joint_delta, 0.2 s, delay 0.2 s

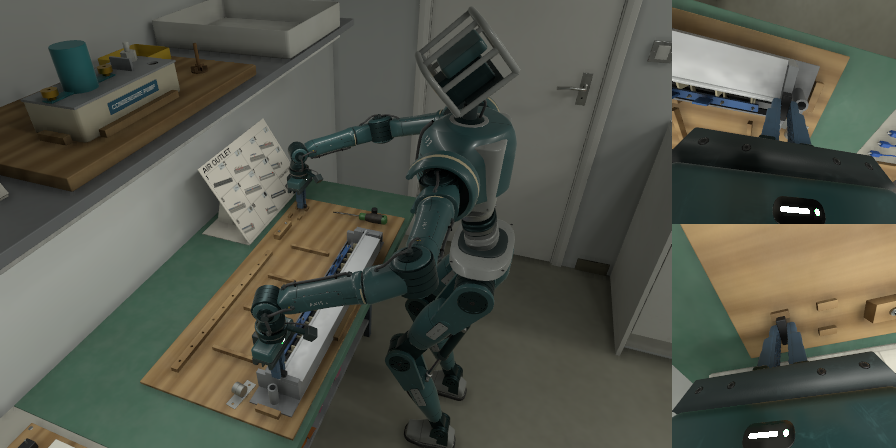R joints 73 8 -83 46 -105 82 -141, 593 -81 852, 1 0 -100, 0 100 0, 11. L joints 80 97 -95 78 94 -76 -19, 301 653 914, 0 0 -100, 0 100 0, 11. Torso joints 418. Base. Camera -116 1262 1828, 32 -75 -58, -93 -37 -3

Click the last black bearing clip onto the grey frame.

R500497500496500500499489 L493495492493505513497489 B500500500
